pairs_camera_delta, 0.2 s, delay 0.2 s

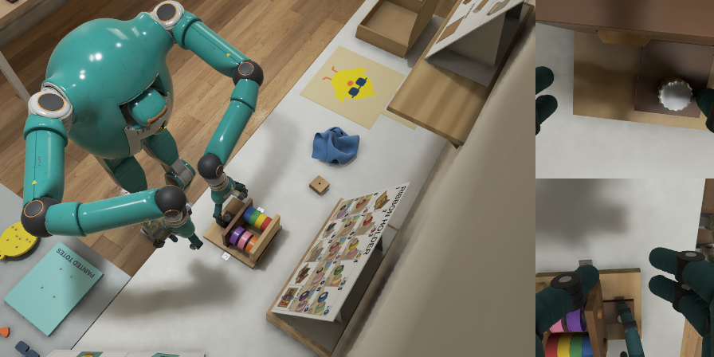R -230 171 1192, -3 51 86, -84 -48 26, 37, tips 0 -28 145, 12 26 147, -12 26 147. L -115 94 1394, 19 54 82, -51 77 -39, 105, tips 0 63 145, 12 -59 147, -12 -59 147. Base. Camera 1298, 2 -51 -86

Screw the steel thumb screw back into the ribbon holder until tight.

R: position x=+1 y=-1 z=+0 grip=+1 thumb thumb_x=+0 thumb_y=+0 thumb_z=+0 index index_x=+0 index_y=+0 index_z=+0 middle middle_x=+0 middle_y=+0 middle_z=+0 | L: position x=-10 y=+18 z=-11 rotation rx=-1.7 ry=-9.0 rz=-11.7 grip=-19 thumb thumb_x=+0 thumb_y=-1 thumb_z=+0 index index_x=+0 index_y=+20 index_z=+0 middle middle_x=+0 middle_y=+20 middle_z=+0 | base forward=+0 left=+0 turn_left=+0.0
